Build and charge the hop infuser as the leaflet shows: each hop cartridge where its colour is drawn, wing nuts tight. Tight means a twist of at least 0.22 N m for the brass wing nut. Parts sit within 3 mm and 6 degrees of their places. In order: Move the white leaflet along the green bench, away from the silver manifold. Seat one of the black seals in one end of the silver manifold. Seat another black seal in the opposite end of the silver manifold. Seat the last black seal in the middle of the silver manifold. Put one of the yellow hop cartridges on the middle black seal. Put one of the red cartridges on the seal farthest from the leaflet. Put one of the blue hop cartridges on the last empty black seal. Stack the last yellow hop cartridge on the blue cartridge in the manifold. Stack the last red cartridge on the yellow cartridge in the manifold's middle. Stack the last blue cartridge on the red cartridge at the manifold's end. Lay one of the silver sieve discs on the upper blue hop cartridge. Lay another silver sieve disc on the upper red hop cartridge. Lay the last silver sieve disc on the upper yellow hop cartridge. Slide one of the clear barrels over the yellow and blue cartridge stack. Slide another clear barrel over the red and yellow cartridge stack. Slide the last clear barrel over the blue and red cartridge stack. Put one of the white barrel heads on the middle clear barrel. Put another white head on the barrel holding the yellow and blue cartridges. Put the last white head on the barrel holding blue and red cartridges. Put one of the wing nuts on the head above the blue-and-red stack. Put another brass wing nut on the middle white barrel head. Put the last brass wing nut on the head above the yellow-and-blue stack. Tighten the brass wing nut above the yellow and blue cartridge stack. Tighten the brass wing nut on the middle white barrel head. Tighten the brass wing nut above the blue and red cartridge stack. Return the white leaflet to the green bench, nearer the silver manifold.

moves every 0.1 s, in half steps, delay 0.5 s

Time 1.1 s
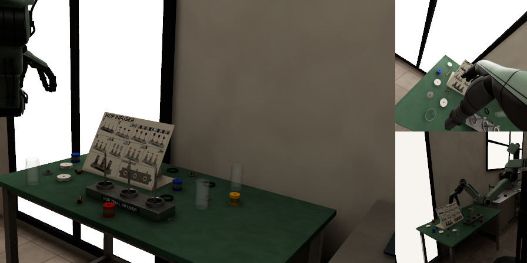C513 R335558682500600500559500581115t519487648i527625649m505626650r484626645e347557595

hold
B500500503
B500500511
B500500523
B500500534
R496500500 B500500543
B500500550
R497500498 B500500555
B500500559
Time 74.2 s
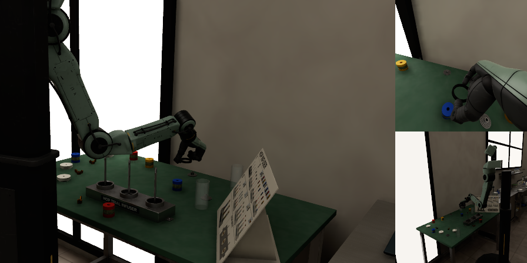C513 R495627680473593526569500572029t522523631i522589631m508552585r487549575e418589599

R501502506
hold
hold
hold
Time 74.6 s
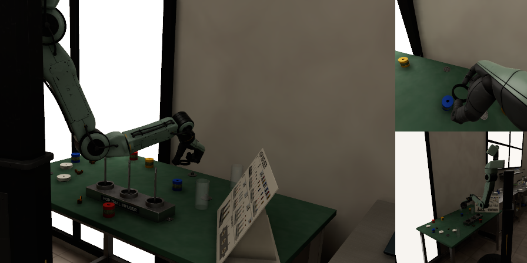C513 R492627670473593526569500572029t522523631i522589631m508552585r487549575e416589590

hold
hold
hold
hold
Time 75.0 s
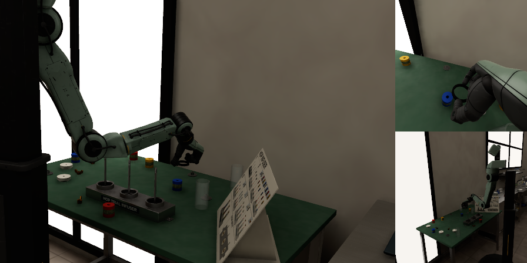C513 R492628671473593526569501572029t522523631i522589631m508552585r487549575e415589589

Rt501501500
hold
R498490496500498500500
R495480497500496500500
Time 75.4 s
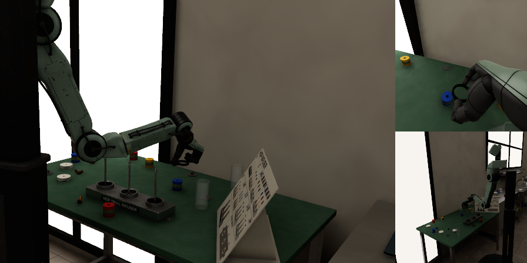C513 R492627670473593526569500572029t522523631i522589631m508552585r487549575e415589589

R481466488500494500500
R462454471502490501500
R444448454502486501500
R430454446501482503500
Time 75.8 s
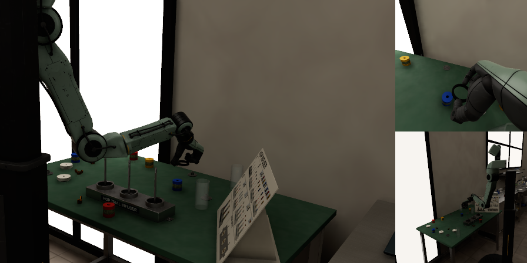C513 R492627670473593526569500572028t522523631i522589631m508552585r487549575e416589589

R423462441501482503500
R421470442501482503500
R419476441500482504500
R418480438500482504500
